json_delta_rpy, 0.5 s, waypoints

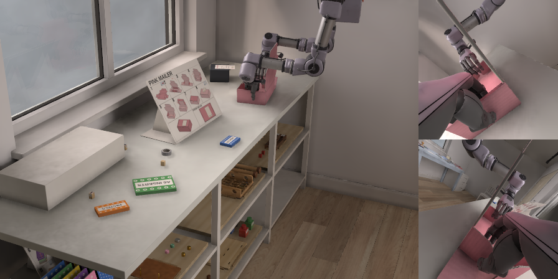R 374 -142 831, -3 28 -96, 5 96 27, 39, tips 15 21 124, 23 76 125, 5 73 126, -13 74 122, -34 74 109. L 394 82 821, 2 -20 -98, 6 98 -20, 9, tips 15 -33 124, 21 -56 123, 5 -58 124, -12 -45 57, -28 -40 51. Base. Camera -43 2796 1793, 22 -89 -41, -97 -24 1

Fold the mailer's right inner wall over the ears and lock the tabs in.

{"right": {"position": {"x": 14.5, "y": -13.7, "z": 12.6}, "rotation": {"roll": 10.2, "pitch": -3.1, "yaw": -1.5}, "grip": 0.52, "thumb": {"thumb_x": 0.0, "thumb_y": -5.0, "thumb_z": 0.0}, "index": {"index_x": 0.2, "index_y": 5.5, "index_z": 0.0}, "middle": {"middle_x": 0.0, "middle_y": 5.6, "middle_z": 0.1}, "ring": {"ring_x": -0.2, "ring_y": 5.4, "ring_z": 0.0}, "little": {"little_x": -1.1, "little_y": 5.7, "little_z": 0.1}}, "left": {"position": {"x": -4.6, "y": 2.5, "z": -12.0}, "rotation": {"roll": 0.4, "pitch": 1.9, "yaw": 0.2}, "grip": 0.06, "thumb": {"thumb_x": 0.2, "thumb_y": -1.4, "thumb_z": -0.2}, "index": {"index_x": 0.0, "index_y": 2.7, "index_z": -0.9}, "middle": {"middle_x": 0.0, "middle_y": 0.2, "middle_z": -0.1}, "ring": {"ring_x": 0.0, "ring_y": 0.0, "ring_z": 1.2}, "little": {"little_x": 0.3, "little_y": 0.1, "little_z": 0.5}}, "base": {"forward": 0.0, "left": -0.1, "turn_left": 0.0}}
